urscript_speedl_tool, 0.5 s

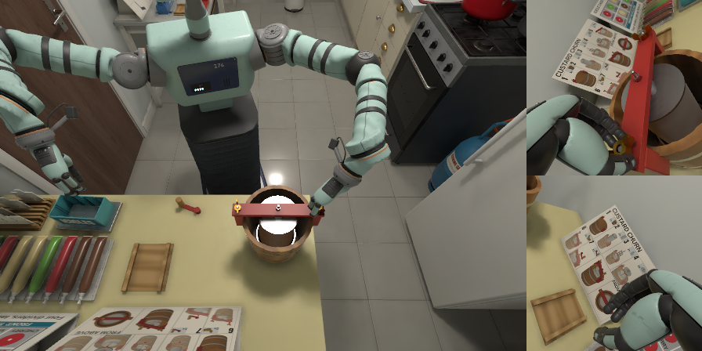R -454 515 307, 1 100 0, 42 0 -91, 17, tips 13 25 104, 18 54 105, 4 54 105. L 135 602 283, -2 100 2, 73 0 68, 16, tips 13 -22 104, 18 -50 105, 3 -52 105. Base. Camera 1608, -1 84 54, 100 2 0

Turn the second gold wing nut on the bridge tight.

speedl(in_tool([0.000, 0.000, 0.000, 0.00, 0.00, 0.00]), a=5) # right
rq_move(202) # right
set_thumb([0.000, 0.000, 0.000]) # right
set_index([0.000, 0.000, 0.000]) # right
set_middle([0.000, 0.000, 0.000]) # right
speedl(in_tool([0.000, 0.000, 0.000, 0.00, 0.00, 0.00]), a=5) # left
rq_move(105) # left
set_thumb([0.000, 0.022, 0.000]) # left
set_index([0.000, -0.036, 0.000]) # left
set_middle([0.000, -0.032, 0.000]) # left
set_base([0.000, 0.000, 0.000])
